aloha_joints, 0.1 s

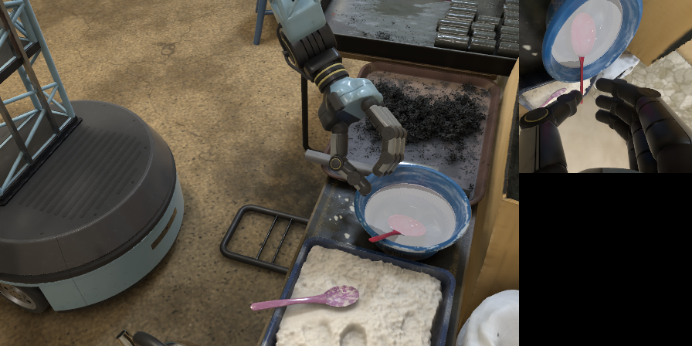R joints 3 78 15 92 46 -64 -66, 875 -53 594, 69 -55 -47, 70 36 62, 23, tips 0 -53 176, 30 -7 166, 0 -7 166, -30 -7 166. Torso joints 451. Camera 965 -749 1294, -30 63 -71, 93 37 -7
[0.049, 1.355, 0.257, 1.608, 0.811, -1.112, -1.145, 0.15, 0.000, -0.053, 0.176, 0.030, -0.007, 0.166, 0.000, -0.007, 0.166, -0.030, -0.007, 0.166, 0.451]

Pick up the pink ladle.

[0.040, 1.401, 0.256, 1.544, 0.827, -1.147, -1.115, 0.14, 0.000, -0.053, 0.176, 0.030, -0.008, 0.165, 0.000, -0.008, 0.165, -0.030, -0.008, 0.165, 0.451]
